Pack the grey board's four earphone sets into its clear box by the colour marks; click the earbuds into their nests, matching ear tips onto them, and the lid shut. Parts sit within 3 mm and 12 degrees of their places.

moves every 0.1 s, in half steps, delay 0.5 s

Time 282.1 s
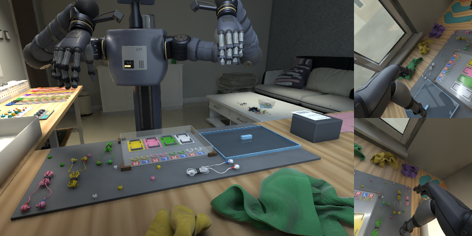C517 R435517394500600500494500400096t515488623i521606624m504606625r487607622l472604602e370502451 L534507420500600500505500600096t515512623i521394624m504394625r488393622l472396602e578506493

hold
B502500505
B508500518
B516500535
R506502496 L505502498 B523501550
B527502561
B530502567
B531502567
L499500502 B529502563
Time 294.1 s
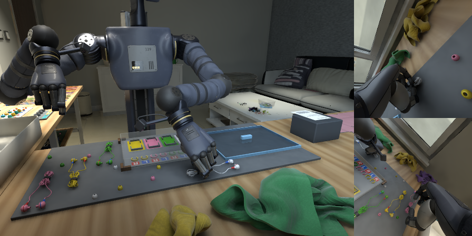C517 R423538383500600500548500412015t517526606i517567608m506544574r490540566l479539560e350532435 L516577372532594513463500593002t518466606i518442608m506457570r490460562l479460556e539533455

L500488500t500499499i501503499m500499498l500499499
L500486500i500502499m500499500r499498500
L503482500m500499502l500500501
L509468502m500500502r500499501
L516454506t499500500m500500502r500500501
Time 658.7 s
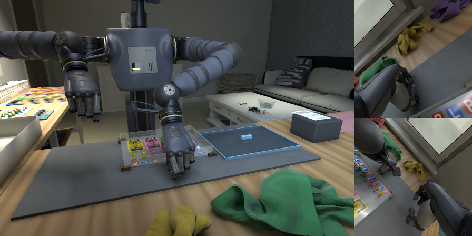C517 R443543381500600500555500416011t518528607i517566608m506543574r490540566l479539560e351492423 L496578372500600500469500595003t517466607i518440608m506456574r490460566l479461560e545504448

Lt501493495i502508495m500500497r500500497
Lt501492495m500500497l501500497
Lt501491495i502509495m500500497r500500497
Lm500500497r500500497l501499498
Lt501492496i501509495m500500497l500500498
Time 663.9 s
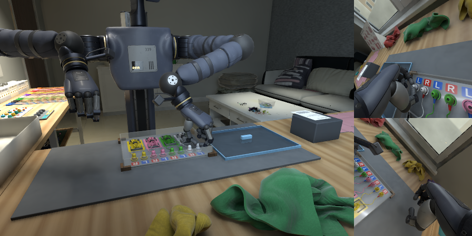C517 R443543381500600500555500416011t518528607i517566608m506543574r490540566l479539560e351490423 L516573405501600504412499547000t517465607i519444608m507456566r490458559l478459553e556498455

hold
hold
hold
hold
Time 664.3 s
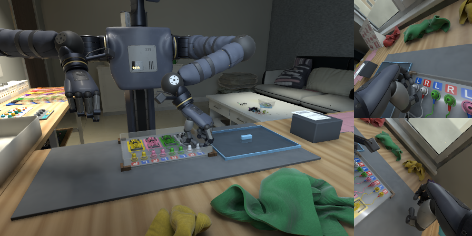C517 R443543381500600500555500417011t518528607i517566608m506543574r490540566l479539560e351490423 L516573405499600500412500547000t517465607i519444608m507456566r490458558l478460553e558498456

hold
hold
hold
L499504499
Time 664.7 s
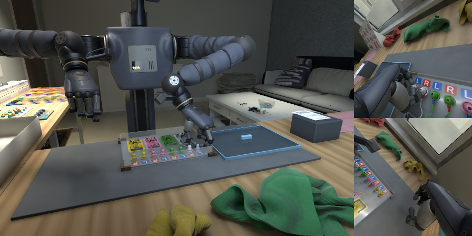C517 R443543381500600500555500417011t518528607i517566608m506543574r490540566l479539560e351490423 L516573404499600500412499547001t517466607i519444608m507455565r490457558l478459552e558499456

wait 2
L500504500
hold
L501504501
L500504500
L499504499
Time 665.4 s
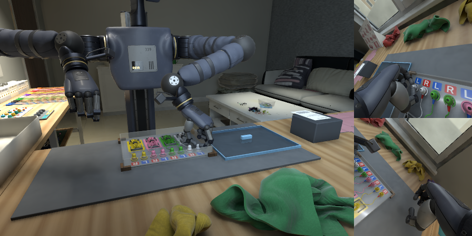C517 R443543381500600500555500417011t518528607i517566608m506543574r490540566l479539560e351490423 L516574404499600500412500547001t517466607i519444608m507455565r490457558l478459552e558499456

L497504497
hold
L498504496
hold
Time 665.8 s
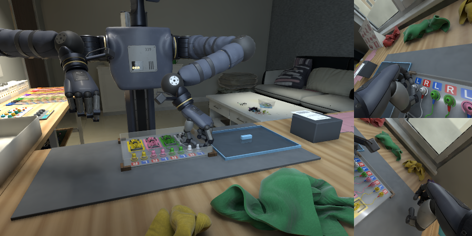C517 R443543381500600500555500416011t518528607i517566608m506543574r490540566l479539560e351490423 L516574404499600500412500547001t517466607i519444608m507455565r490457558l478459552e558499456

hold
hold
hold
L500500500
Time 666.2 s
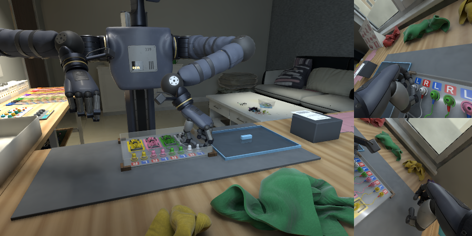C517 R443543381500600500555500417011t518528607i517566608m506543574r490540566l479539560e351490423 L516574404499600500412500547001t517466607i519444608m507455565r490457558l478459552e558499456

hold
hold
hold
L500500500
hold
